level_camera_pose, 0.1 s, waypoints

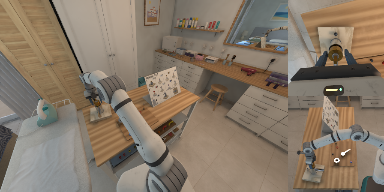R -386 543 576, 0 100 -1, 88 0 48, 56. Base. Camera 683, 0 64 77, 100 0 0
R403636394500600499588500548056 B500500500

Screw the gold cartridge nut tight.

R403636394500600499584500554056
